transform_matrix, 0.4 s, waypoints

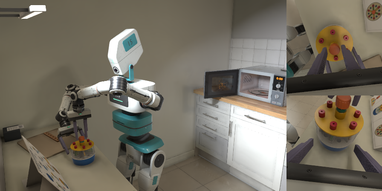R 413 -97 56, 0 77 -64, 100 1 0, 128. L 415 -25 163, 1 -1 -100, 97 -26 1, 44. Base. Camera 1006 1203 778, -64 -72 -27, -74 67 -3
right matrix: -0.008 1.000 -0.005 0.413 0.641 0.009 0.768 -0.097 0.768 0.003 -0.641 0.056; gripper: 0.128
left matrix: 0.256 0.967 0.005 0.415 0.967 -0.256 -0.007 -0.025 -0.005 0.007 -1.000 0.163; gripper: 0.044
base: 0.000 0.000 0.000

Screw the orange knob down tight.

left matrix: -0.092 0.996 0.006 0.415 0.996 0.092 -0.005 -0.024 -0.005 0.006 -1.000 0.163
